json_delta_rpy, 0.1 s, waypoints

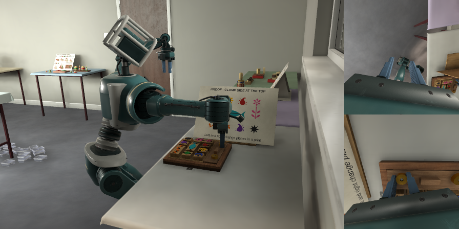R 393 -276 44, -1 0 -100, -58 -81 0, 27. L 427 371 324, 0 0 -100, 31 -95 0, 42. Base. Camera -379 -1307 580, 42 86 -29, 89 -45 -4

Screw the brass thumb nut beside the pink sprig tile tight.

{"right": {"position": {"x": 0.3, "y": 0.0, "z": 0.3}, "rotation": {"roll": -0.5, "pitch": 0.0, "yaw": -40.8}, "grip": 0.16}, "left": {"position": {"x": 0.0, "y": 0.1, "z": 0.1}}}
